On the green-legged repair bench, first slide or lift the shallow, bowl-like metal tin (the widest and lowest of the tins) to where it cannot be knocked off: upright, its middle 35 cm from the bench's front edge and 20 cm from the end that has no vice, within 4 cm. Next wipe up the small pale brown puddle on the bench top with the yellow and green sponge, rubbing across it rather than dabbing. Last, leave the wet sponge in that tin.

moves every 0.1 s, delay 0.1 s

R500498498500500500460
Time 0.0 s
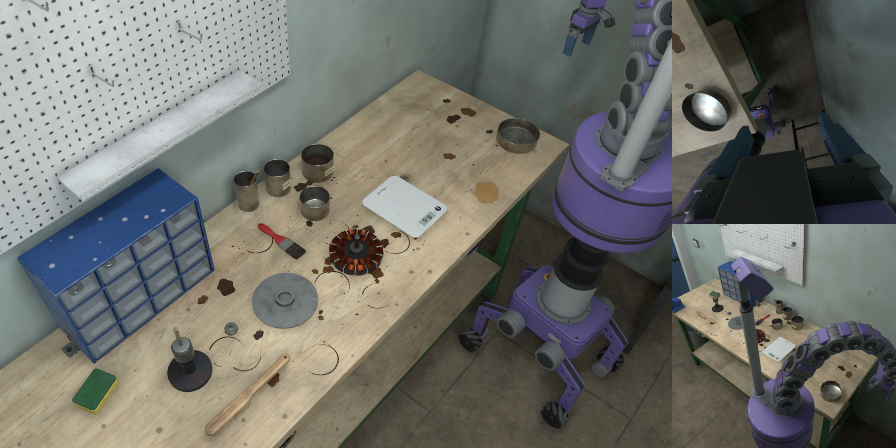C549 R703796707501600499576500565094e705688669

R494501493500500500460
R485507484500500500460
R475513474500500500460
R467517466500500500460
R464519464501500500460
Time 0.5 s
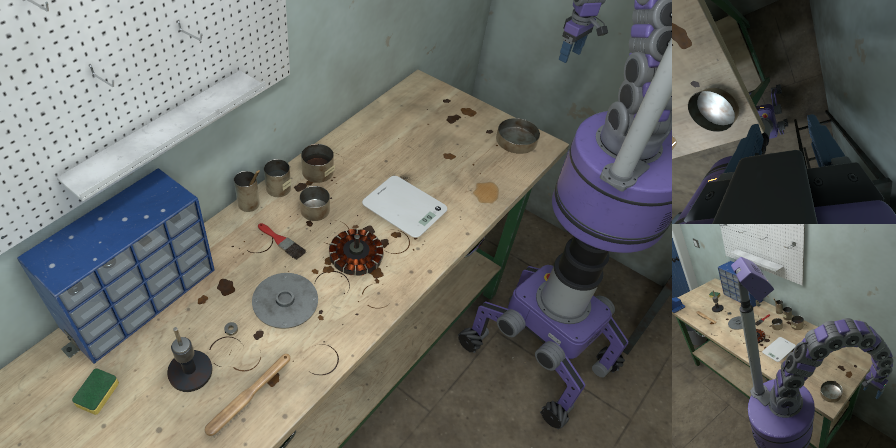C549 R695801699501600499576500565060e700688667

R463520462500500500460
R463520462500500501461
R464520462
R464519462
R463520462
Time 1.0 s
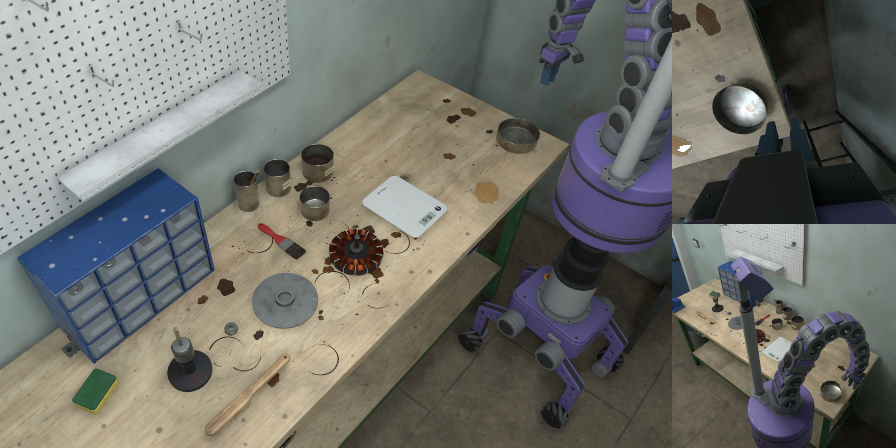C549 R675812680501600500576499564015e682693659

R463521463
R465523463
R472527469
R480532479
R488530489
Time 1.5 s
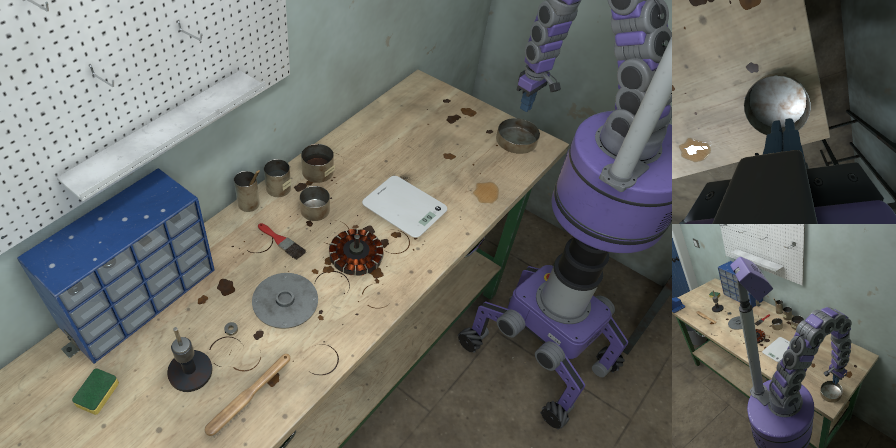C549 R658826663501600500576499565006e662703653

R496522495
R500512499
hold
R501500500
hold
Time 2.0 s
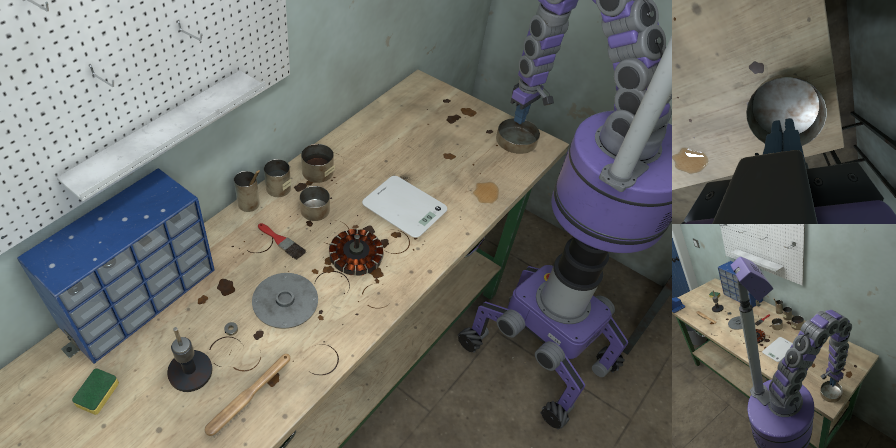C549 R655835661501600500576500565006e657712656

hold
hold
hold
R502498499
hold
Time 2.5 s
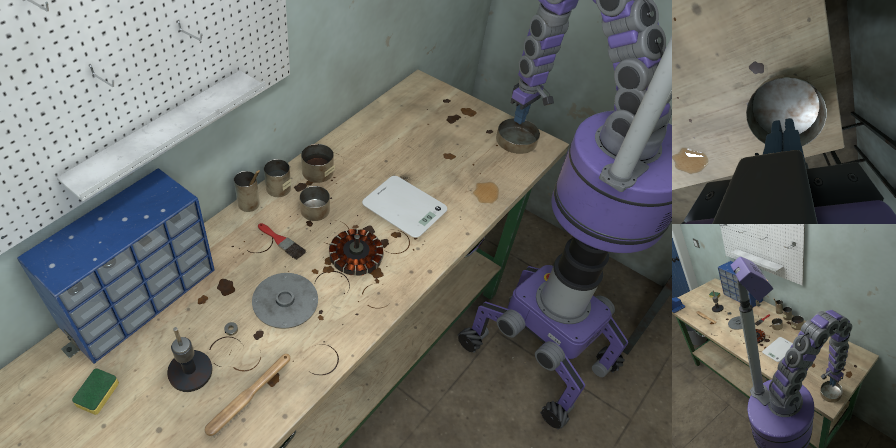C549 R655835661500600500576500565006e657713656

R501498499
hold
hold
R501512500
R501525501
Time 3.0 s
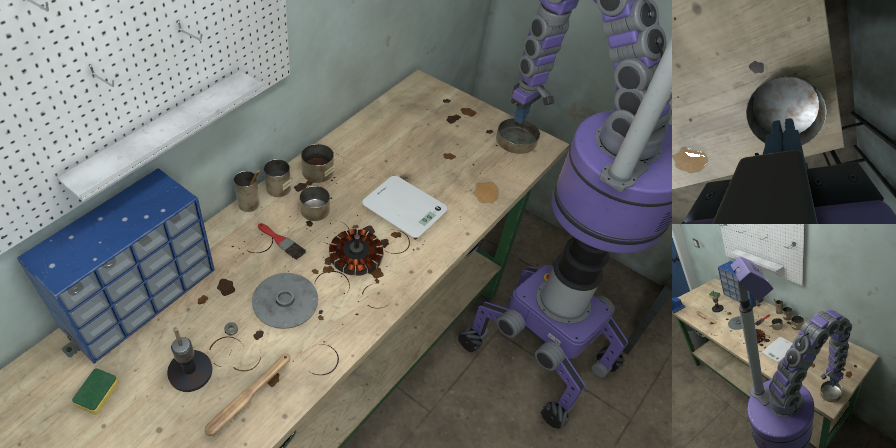C549 R656835661500600500576500565006e657712656

R500533502
R496533503
R488524504
R479511506
R477502505
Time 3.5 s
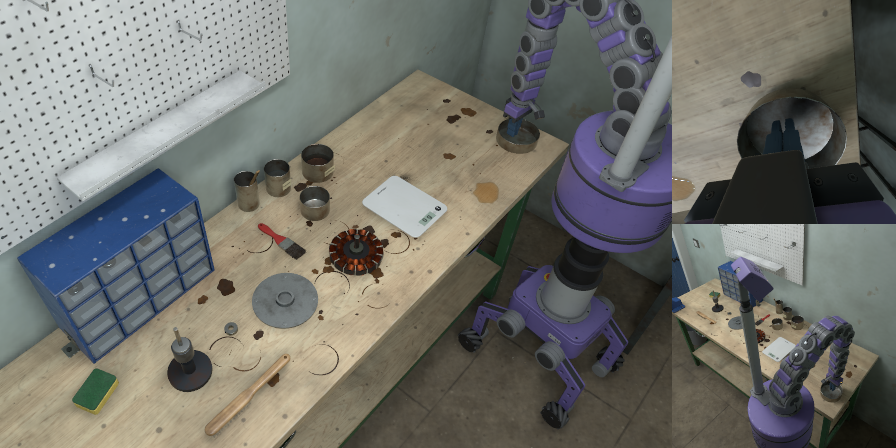C549 R652851663501600500576500565006e652728663

R478499505
R475498507
R471499508500500501500
R466499510
R462498512
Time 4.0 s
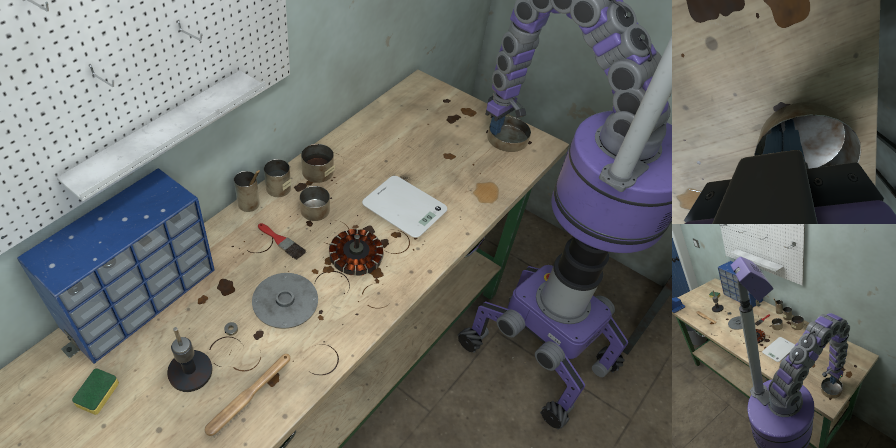C549 R637851667500600500576500565006e642729660

R462498511
R461498512
R462499511
R462499511
R461498512
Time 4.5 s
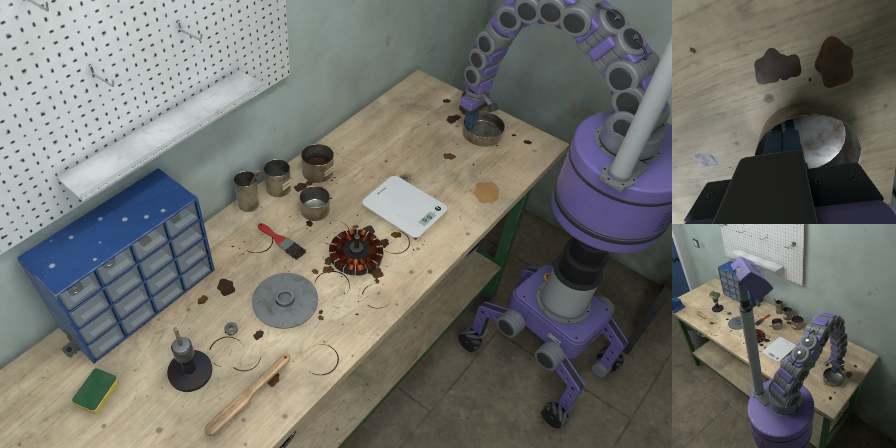C549 R615851674501600500576499565006e629732656

R463498511
R464498511
R466498511
R475499509
R484499506
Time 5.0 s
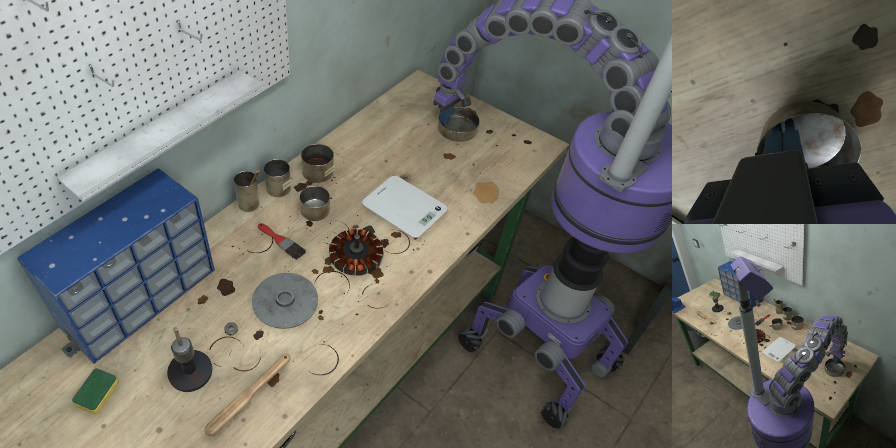C549 R596851679501600500576499565006e621738657

R493498504
hold
hold
hold
hold
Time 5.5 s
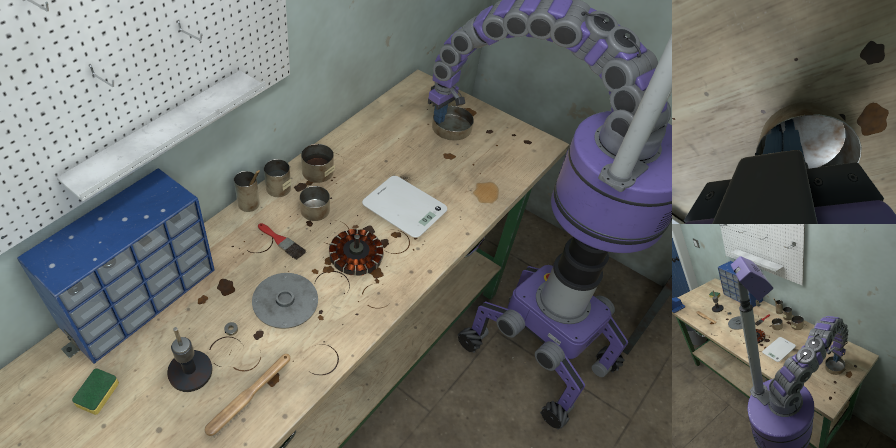C549 R592851681500600500576500565006e620740658

hold
R503486499
R505472499500501501540
R506461499500503501540
R507457497499505500540
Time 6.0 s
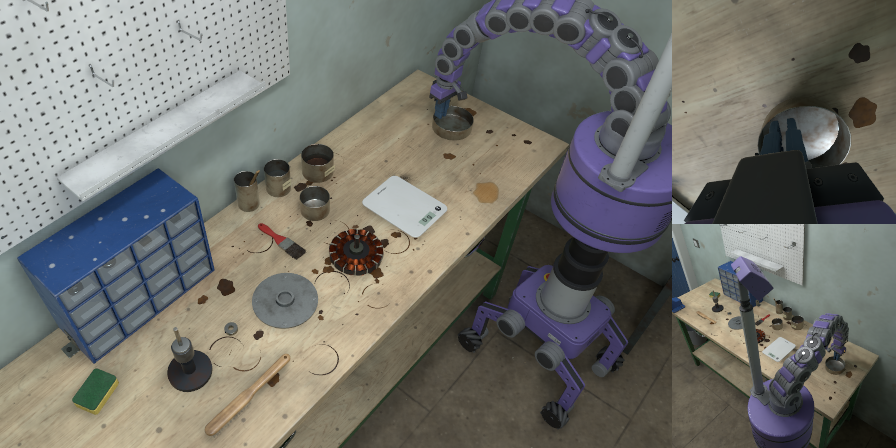C549 R593844681499600500577501564015e621735657

R503456498499510499540
R501460498500515499540
R498465493500517499540
R494468486499518500539
R489475480499518500500
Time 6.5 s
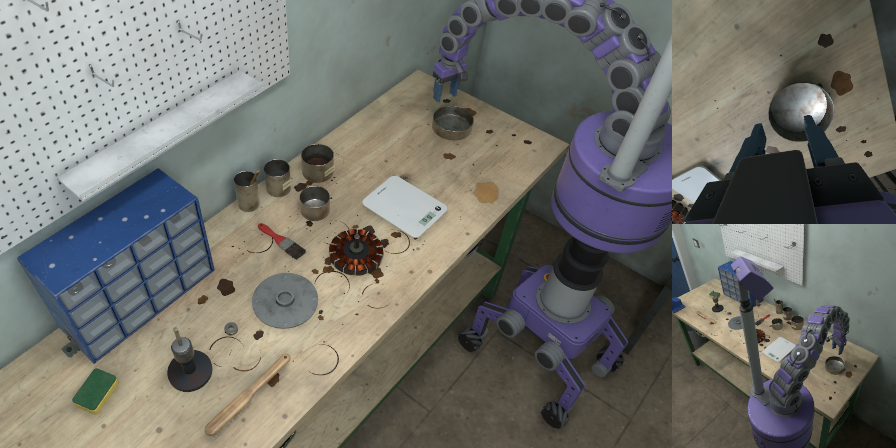C549 R593823678499600501590500544060e624717651

R487479477499518500500
R486481474499517500500
R485481472499517500500
R485481472499517500500
R484481472499517500500
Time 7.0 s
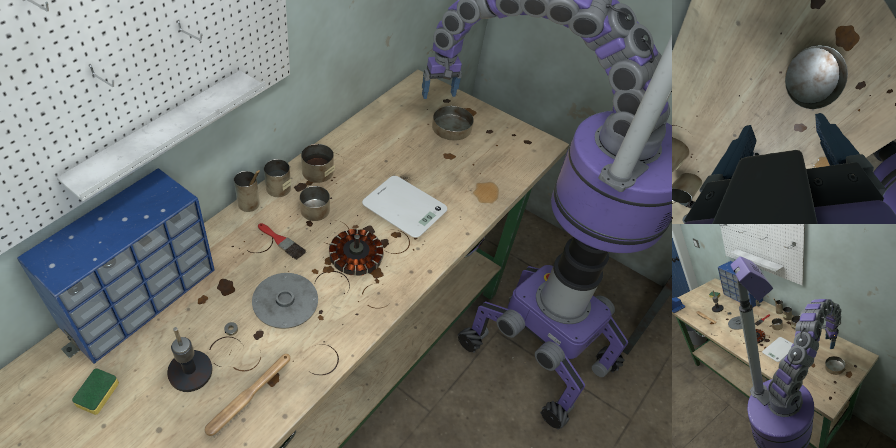C549 R585812665499600500599501512086e620709639

R485480472499517500500
R485480472499518500500
R485480473499517500500
R485481474499516500500
R487483476499515500500
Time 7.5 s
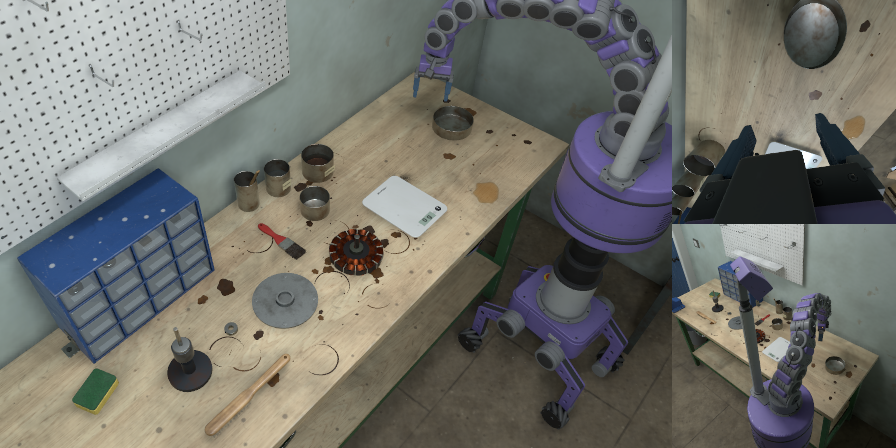C549 R575802650499600500598501479086e617704626

R490486479500513500500
R493489486500509500500
R495492491499506501500
R498496496499503501500
hold
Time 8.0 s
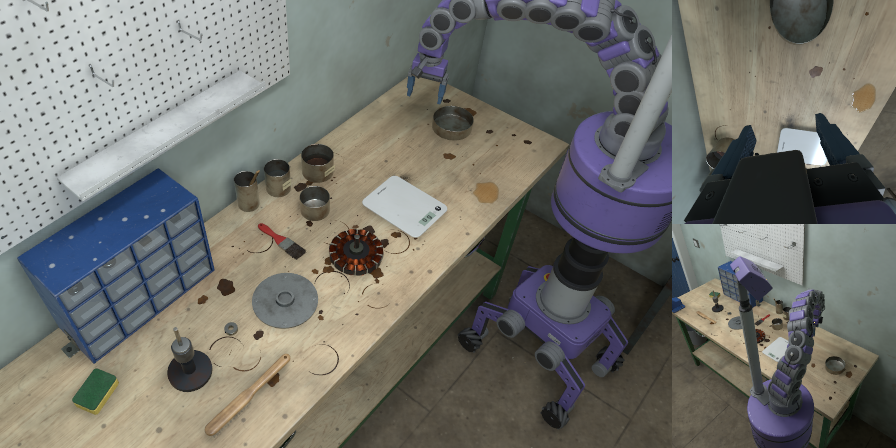C549 R570797642499600500592501461086e615701620

R502498499500500500500
hold
hold
B500502500
B499506500
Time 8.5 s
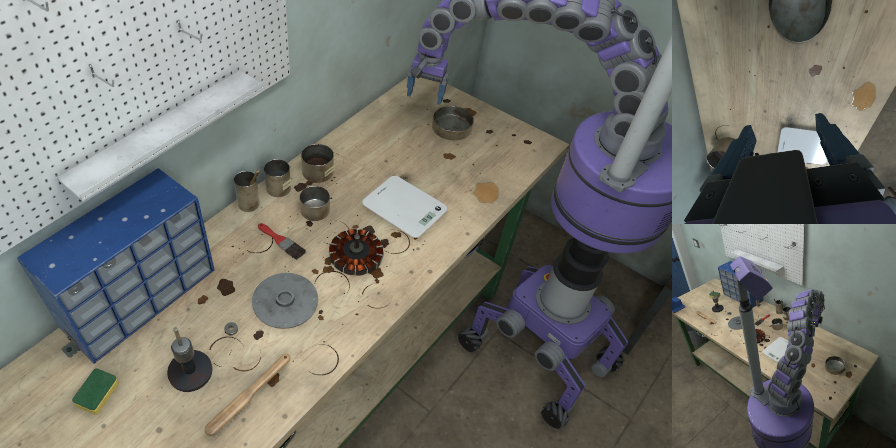C549 R570797641499600500592501461086e615701619

B499510500
B498514500
B497518500
B497522500
B497525501
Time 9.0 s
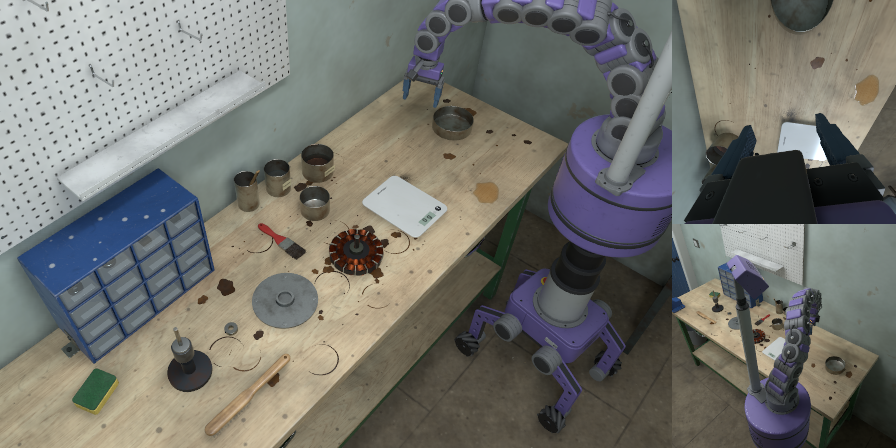C549 R566797636499600500592501461086e611701615

B496529501
B495533500
B495537500
B494540501
B494543501
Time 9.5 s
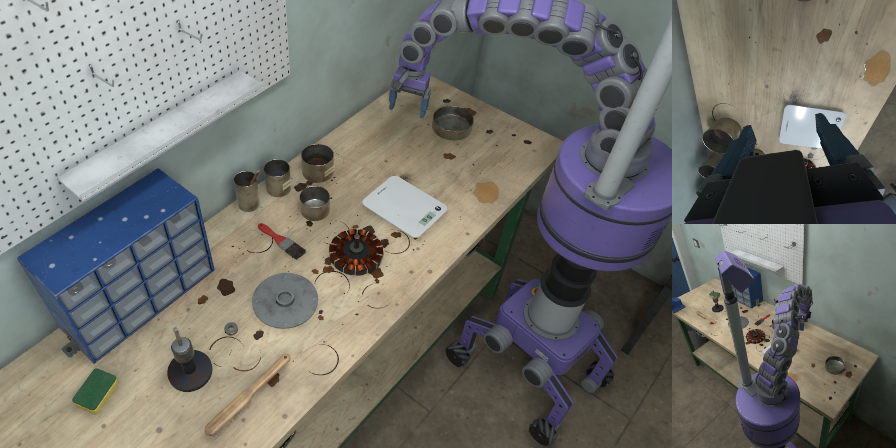C549 R554797623499600500592501461086e600701602

B494546500
R500499499 B493550500
B493553501
B492556501
B492558501
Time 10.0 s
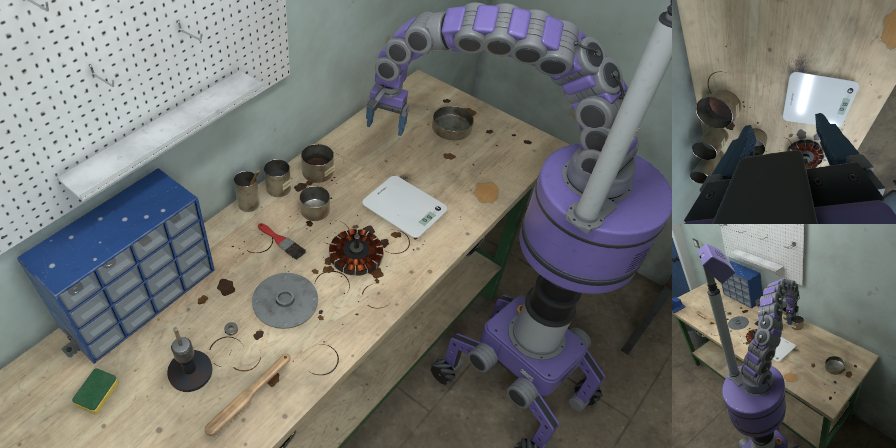C549 R536797602499600500592501462086e582701582

B492560501
B491563501
B491566501
B491567501
B490569501
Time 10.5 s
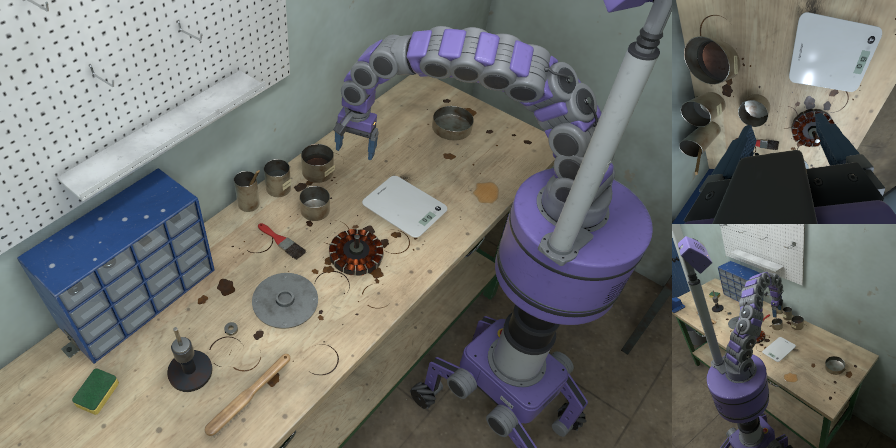C549 R513797576499600500592501462086e560701557

B490570501
B490572501
B490573501
B490575501
B490575501
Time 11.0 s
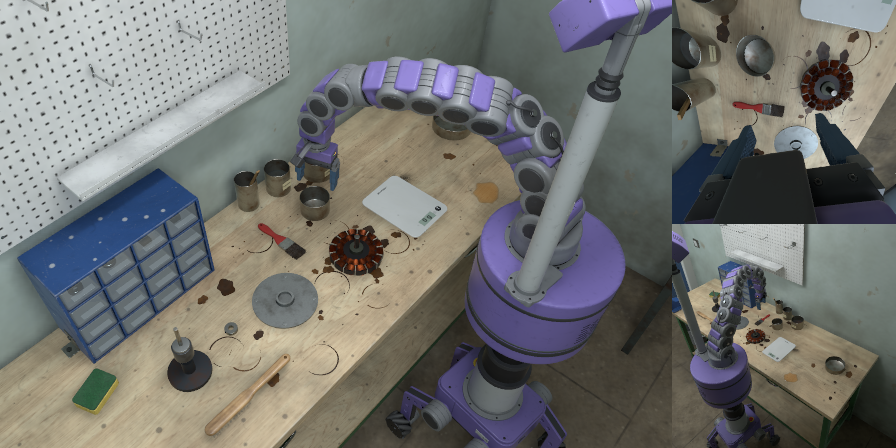C549 R487797546499600500593501462086e534701527

B489575501
B489575501
B490575501
B490575501
B489575501
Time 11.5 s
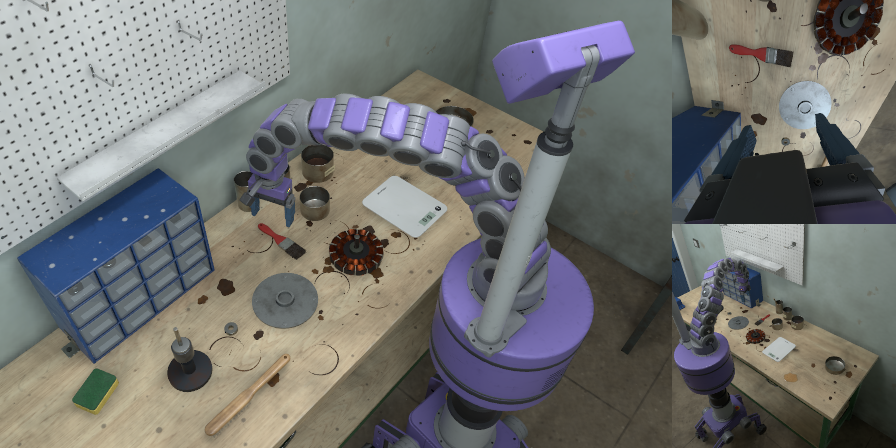C549 R459797514499600500593501463086e507701496

B489574501
B490574501
B490573501
B490571501
B491569501
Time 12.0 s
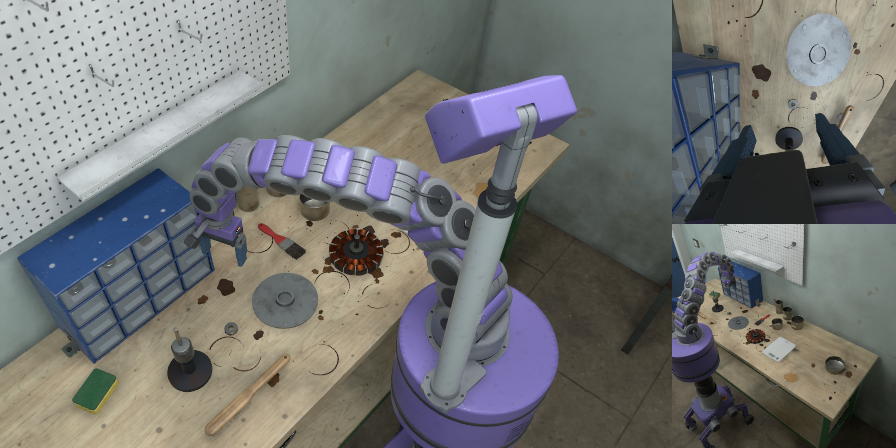C549 R432797483499600500593500463086e480701464

B491568501
B491567501
B491565501
B491562501
B491559501
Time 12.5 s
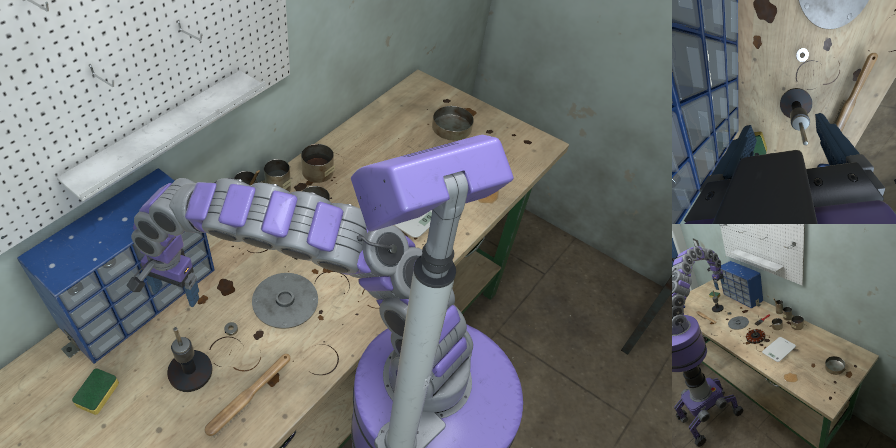C549 R408797454499600500593501463086e456701436

B492557501
B493554501
B493551500
B493549500
B494546501
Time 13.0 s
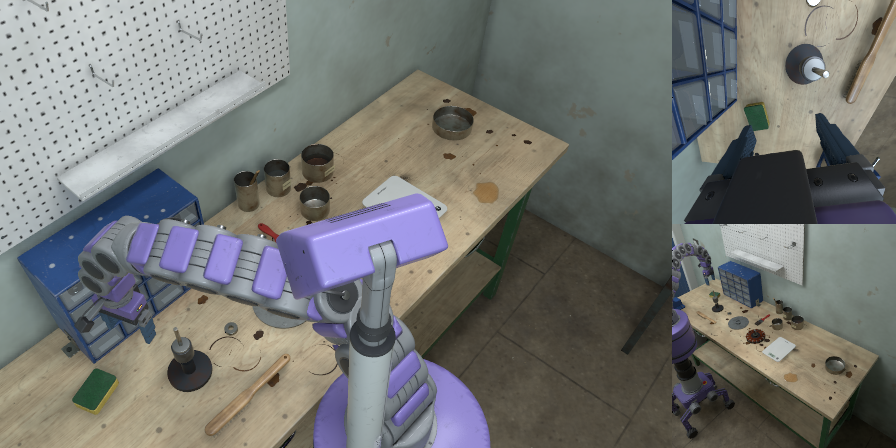C549 R389797431499600500593500464086e436701412

B494542501
B495538501
B495535500
B496532500
B496528500
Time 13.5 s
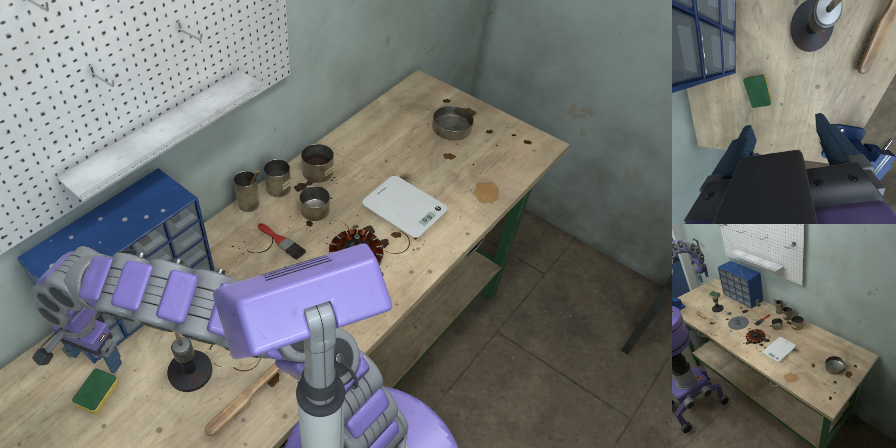C549 R375797414499600500593500464086e421701395

B497524501
B497520501
B498516500
B498512500
B499508500
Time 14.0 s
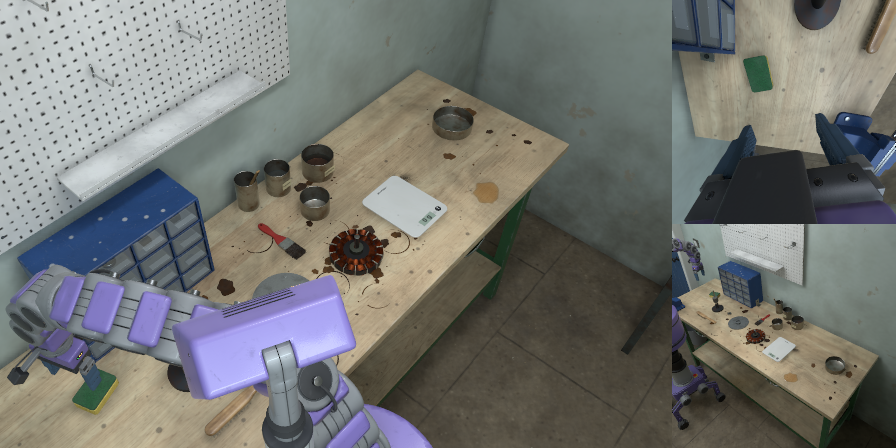C549 R367797405499600500593501464086e413701385

hold
hold
hold
hold
hold
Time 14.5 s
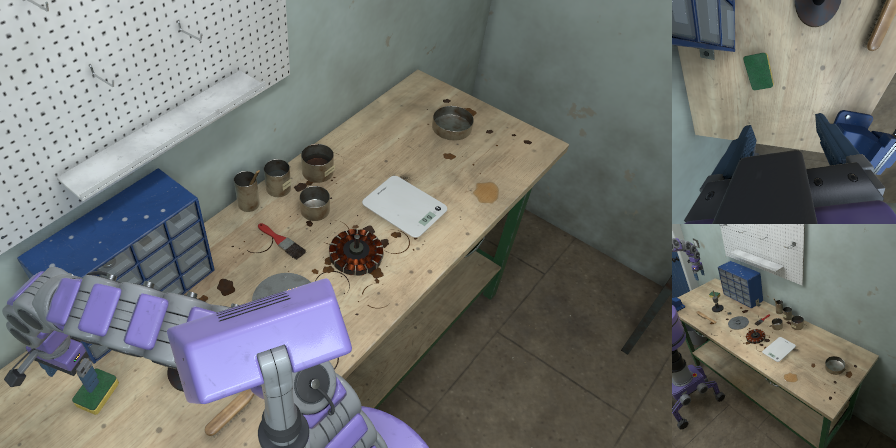C549 R366797405499600500593501464086e412701384

hold
R497505509
R492512520
R489522531500501500500
R488528535
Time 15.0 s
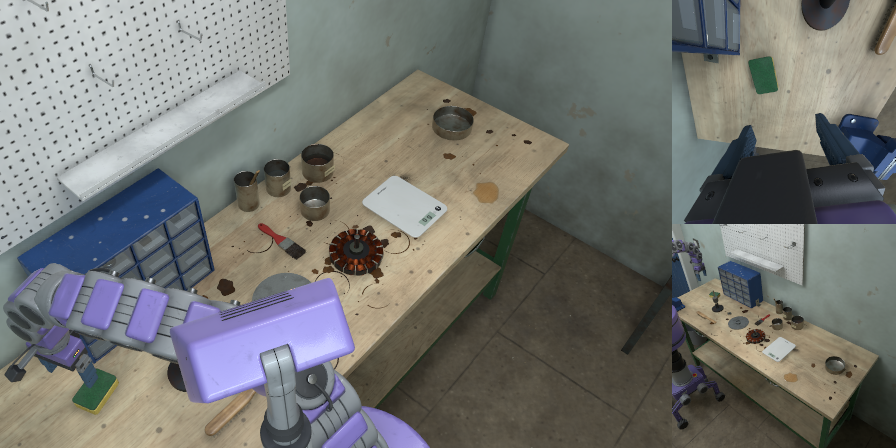C549 R363801410500600500593500464086e410705388

R489535532500501500500
R491540527
R495545518
R498546511
R501543505
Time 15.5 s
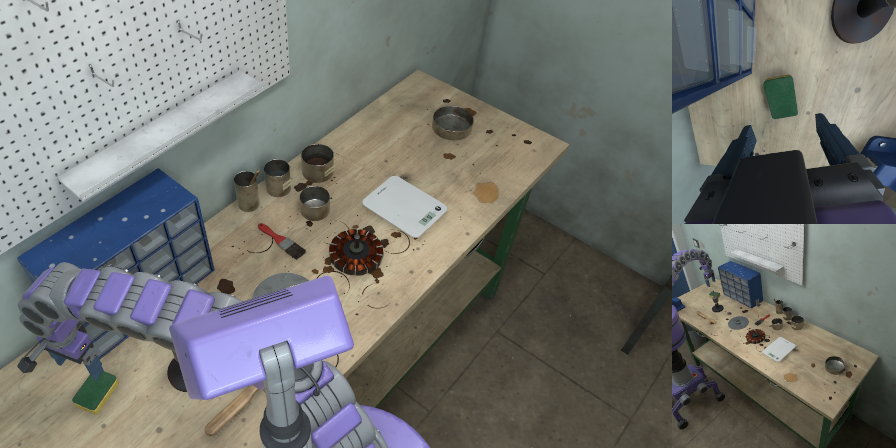C549 R358822424501600499593499463086e405725405

R502536502
R503527499
R503518500
R502507500
R502501500
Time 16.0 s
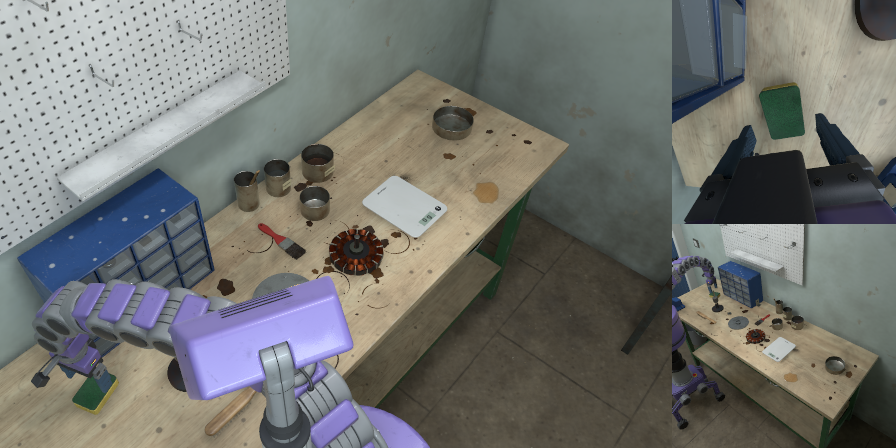C549 R357838425500600500593500463086e403739408

hold
hold
hold
hold
R502498500
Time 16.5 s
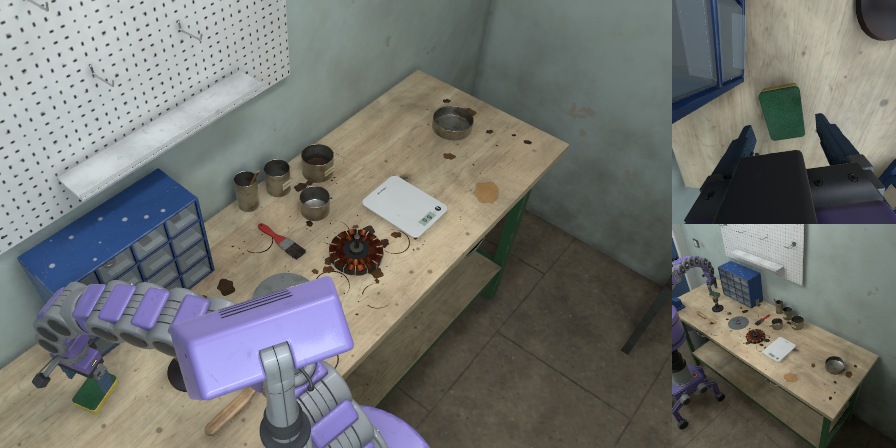C549 R357839425500600500593500463086e403740408

hold
hold
hold
R502507500
R501517500
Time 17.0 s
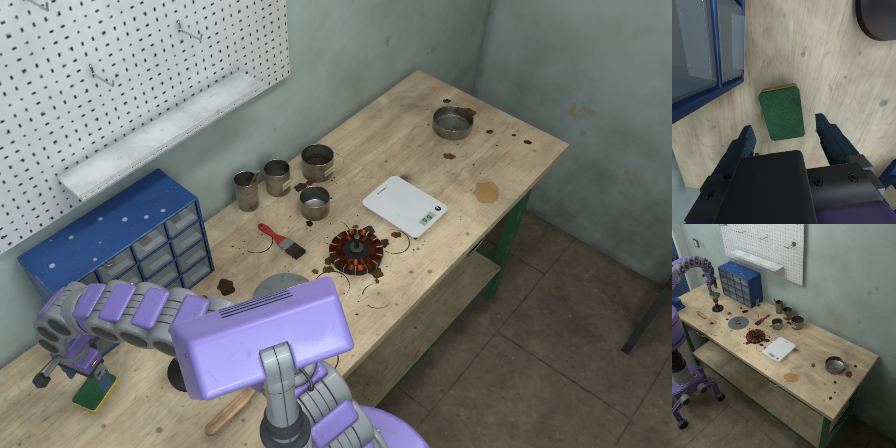C549 R358839425500600500593500463086e403739408

R501524499
R501525499501500500500
R501519500501500500500
R500512500
hold
